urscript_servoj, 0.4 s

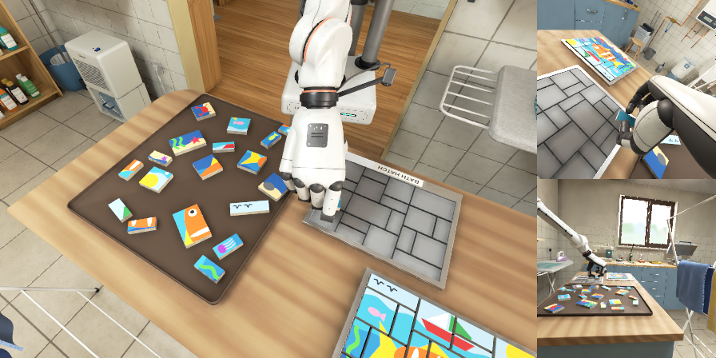R joints 0 4 123 22 20 -26, 607 61 44, 0 17 -99, 100 0 0, 8, tips 25 47 154, 25 87 156, 9 64 89, -15 60 80, -31 59 73. Torso joints 414. Base. Camera 951 10 526, -61 -13 -78, -20 98 0
servoj([0.0071, 0.0639, 2.1542, 0.3862, 0.3510, -0.4467])
rq_move(241)
set_thumb([0.025, 0.047, 0.154])
set_index([0.025, 0.087, 0.156])
set_middle([0.009, 0.064, 0.089])
set_ring([-0.015, 0.060, 0.080])
set_little([-0.031, 0.059, 0.073])
set_torso([0.414])
set_base([0.000, 0.000, 0.0000])

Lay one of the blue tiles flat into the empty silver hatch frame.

servoj([0.0028, 0.1470, 2.0503, 0.6155, 0.5397, -0.9738])
rq_move(255)
set_thumb([0.025, 0.055, 0.151])
set_index([0.026, 0.079, 0.152])
set_ring([-0.015, 0.060, 0.079])
set_little([-0.030, 0.059, 0.073])
